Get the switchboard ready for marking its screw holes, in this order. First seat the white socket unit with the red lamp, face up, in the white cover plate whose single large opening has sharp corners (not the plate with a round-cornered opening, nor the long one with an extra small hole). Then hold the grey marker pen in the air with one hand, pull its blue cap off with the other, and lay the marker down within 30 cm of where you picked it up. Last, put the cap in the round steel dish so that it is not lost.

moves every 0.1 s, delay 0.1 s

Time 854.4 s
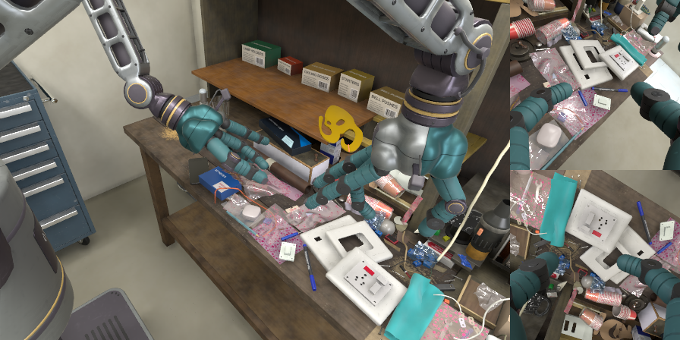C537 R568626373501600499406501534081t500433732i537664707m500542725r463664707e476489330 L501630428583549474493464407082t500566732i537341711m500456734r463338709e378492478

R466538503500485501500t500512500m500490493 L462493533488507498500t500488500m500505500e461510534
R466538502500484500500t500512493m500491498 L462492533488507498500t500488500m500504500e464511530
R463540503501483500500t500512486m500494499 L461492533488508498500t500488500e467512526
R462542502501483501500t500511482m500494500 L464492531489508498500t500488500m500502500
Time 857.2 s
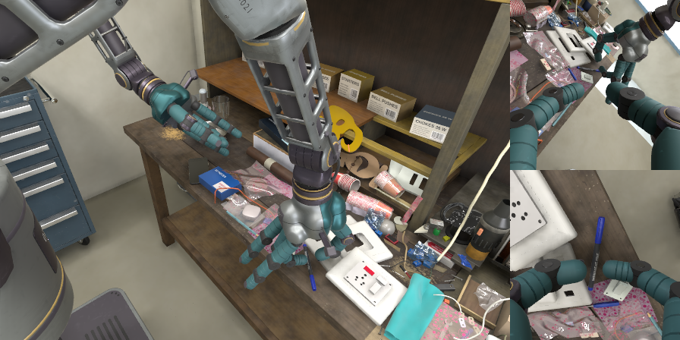C537 R535677386511599502402511481020t500474708i537664706m500523711r463664706e480496343 L473625451578534447475440424031t500531731i537338708m500472734r463339710e354497496

R499520502501500499500 Lt500499500i500499499m500501501r500497497
R499510499 L499498499t500497499i500502502m500504499r500498498
R498502499 Lt500502501i500497497m500497502r500493494
R499499500500500499500 Lm500498501r500494494
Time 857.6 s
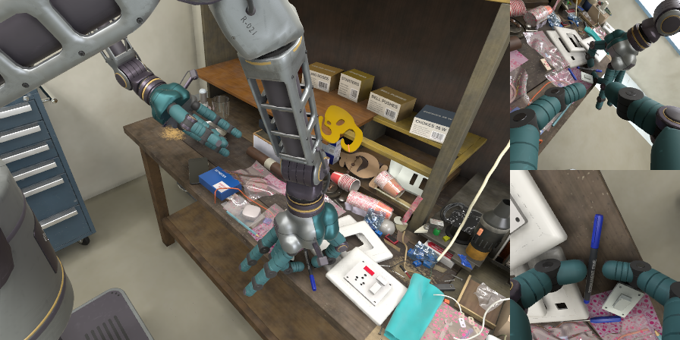C537 R534686388513599503403513481019t500474708i537664706m500521709r463664706e482502349 L473625451578534447475440424027t500529731i537338708m500474734r463342712e354497496

Lr500494494
Rm500502502
Li500499500r500494494
Rm500503502 Lr500494494
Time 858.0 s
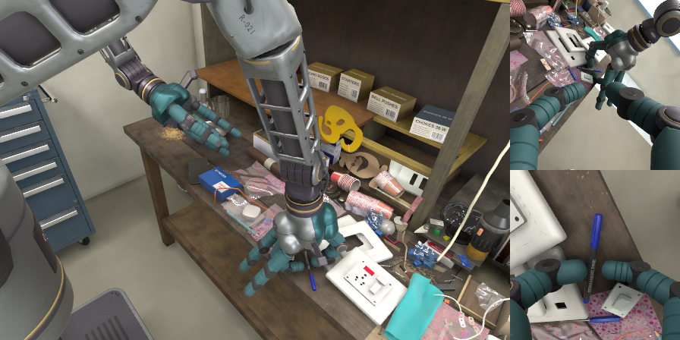C537 R534686388513599503403514481019t500474708i537664706m500521709r463664706e481502349 L473625451578534447475440424029t500530732i537336706m500473735r463341711e354497496

hold
Rm500503503 L499498499
hold
Rm500504503
R499500499m500504503
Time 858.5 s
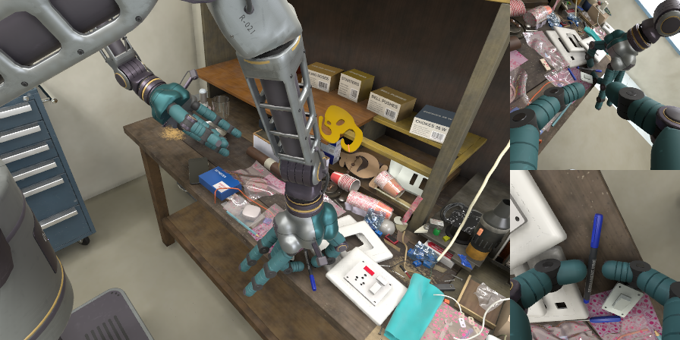C537 R534686388513599503403514481019t500474708i537664706m500522710r463664706e481502349 L473625451578534447475440424029t500530732i537335706m500473735r463341711e354497496

hold
Rt500505501m500497502
R499499499t500505500m500496501
Rt500505500m500496501
Rt500504500m500495500
Rt500504500m500495500
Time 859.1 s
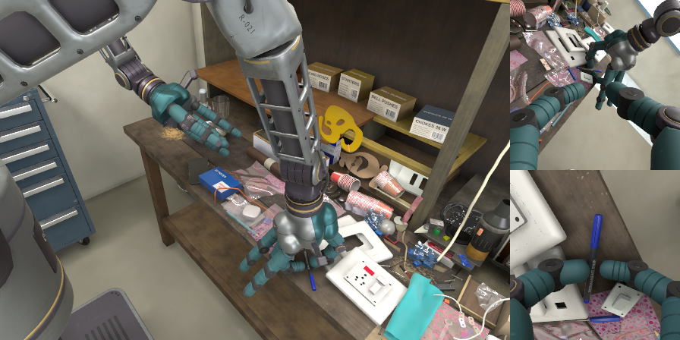C537 R534686388513599503403513481012t500478708i537664706m500518710r463664706e481502349 L473625451578534447475440424029t500530732i537335706m500473735r463341711e354497496

R499498500t500504500
Rt500504500m500496501
Rt500504500m500496501
Rt500500499m500500501
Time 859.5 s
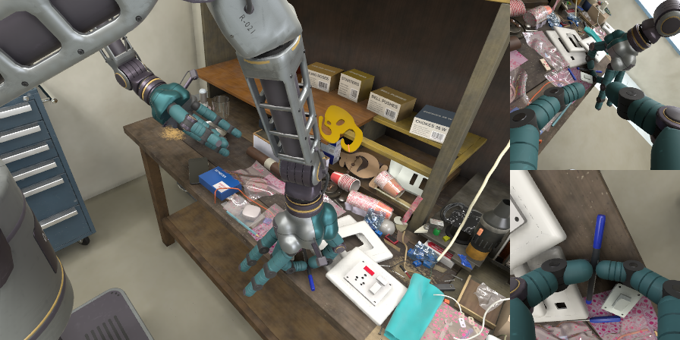C537 R534686388513599503403514481003t500482708i537664706m500513710r463664706e481502350 L473625451578534447475440424029t500530732i537335706m500473735r463341711e354497496

Rt500501498i500498501m500498498r500498501
Rt500502497i500493506m500495496r500493506
Rt500502498i500490508r500490508
R499499499t500503499i500490508r500490508
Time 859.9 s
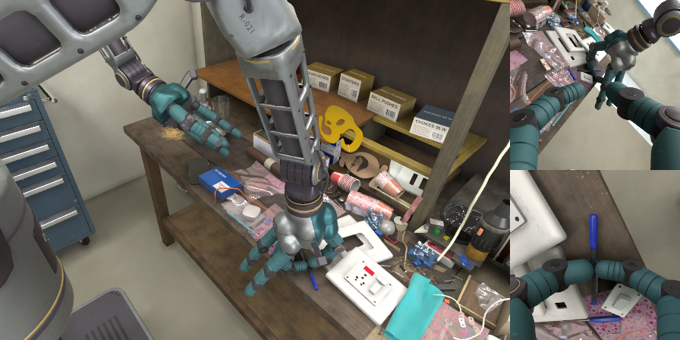C537 R534686388513599503403514481001t500483708i537662709m500512710r463662709e481502350 L473625451578534447475440424029t500530732i537335706m500473735r463341711e354497496

Ri500490508r500490508
Ri500490507r500490507
Ri500489507r500489507
Ri500489507r500489507
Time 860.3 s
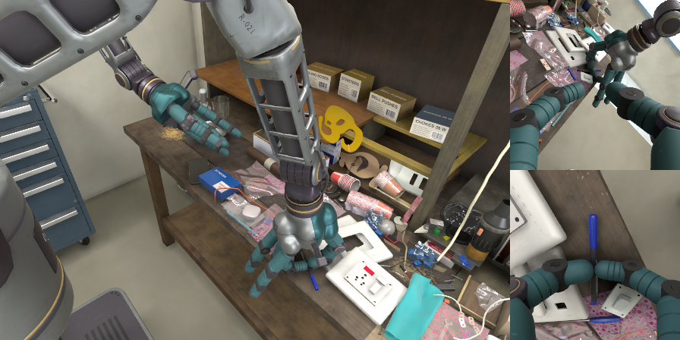C537 R534686388514599503403514481001t500483708i537649719m500512710r463649718e481502350 L473625451578534447475440424029t500530732i537335706m500473735r463341711e354497496

Ri500489507r500489507
Ri500489506r500489506
R499499500i500489506r500489506
hold
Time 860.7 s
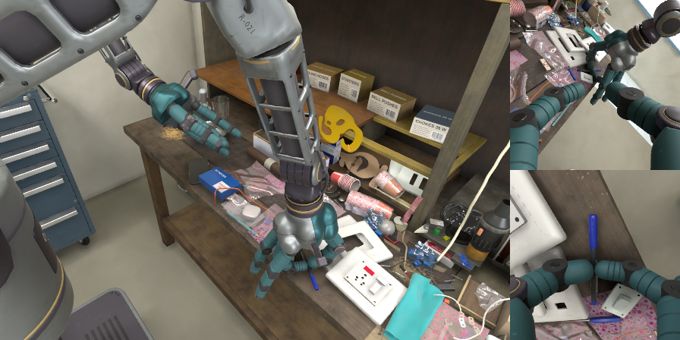C537 R534686388514599503403514481001t500483708i537636727m500512710r463636727e481502350 L473625451578534447475440424029t500530732i537335706m500473735r463341711e354497496

R499498500i500492504r500492504
R499493500
R499485500
R498473502500501500500
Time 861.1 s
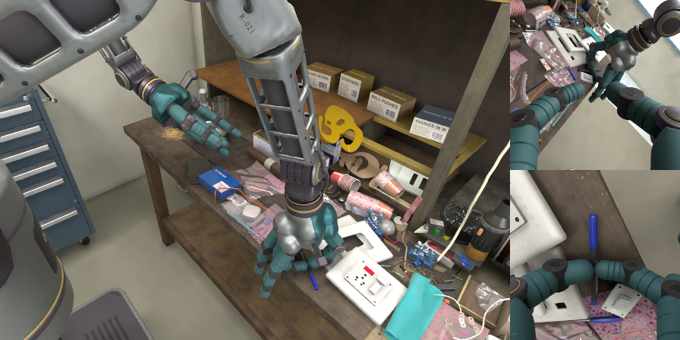C537 R534686388513599502403514481001t500483708i537626732m500512710r463626732e481501349 L473625451578534447475440424029t500530732i537335706m500473735r463341711e354497496

R496465506500503501500
R494465510499512503500 L498498500
R493473513499522505500
R492481516499528506500
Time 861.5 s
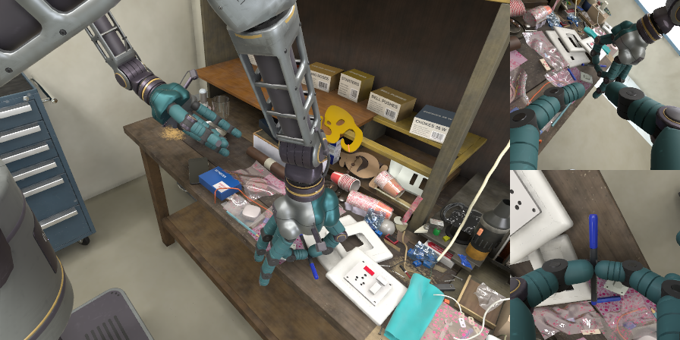C537 R533674389513599502402513487001t500483708i537625732m500512710r463625732e477494347 L473625451578534447475440424029t500530732i537335706m500473735r463341711e354497496

R491484517498530506500
R490484517498530507500
R491484517498530506500
R491485516498530506500
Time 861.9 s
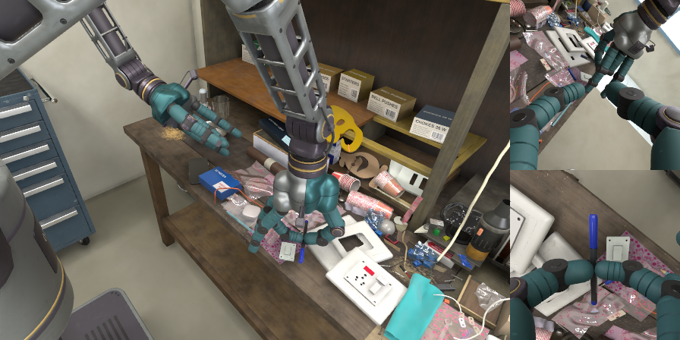C537 R530668396504600497404505528001t500483708i537625732m500512710r463625732e475492351 L473625451578534447475440424029t500530732i537335706m500473735r463341711e354497496

R490485517499530506500
R491484516499530506500e499505515
R491484515499529506500e499505515
R491484516498529507500
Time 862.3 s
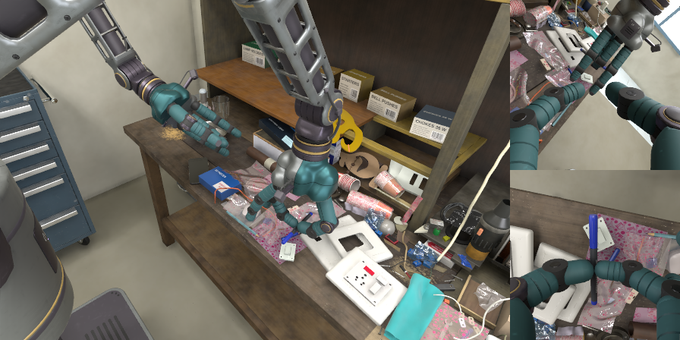C537 R526662402494600496424498565001t500483708i537625732m500512710r463625732e474492356 L473625451578534447475440424029t500530732i537335706m500473735r463341711e354497496

R491485515498529507500
R491485516499529506500
R490486514499529506500
R490485514499529506500 L505500495
